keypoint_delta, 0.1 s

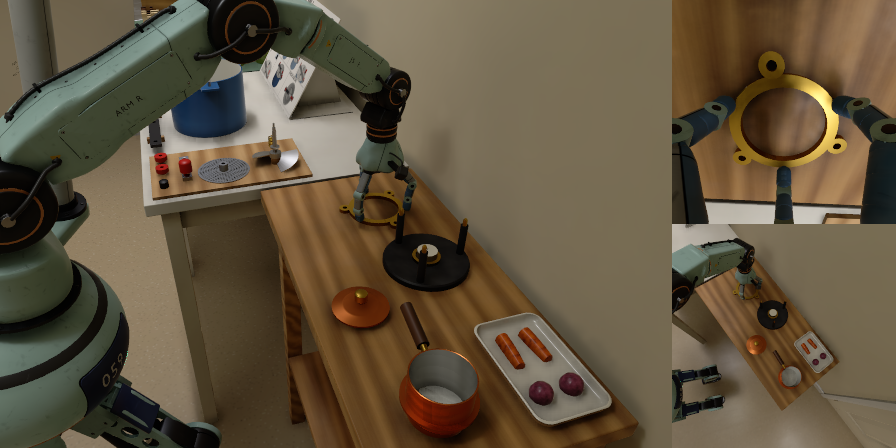R 92 604 954, 0 100 -1, -99 0 13, 106, tips 0 -61 147, 52 30 147, -53 30 147. Camera 626, 1 57 82, 100 -1 0

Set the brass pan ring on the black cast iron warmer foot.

R500505500505500499496500501t500500500i500500500m499501500
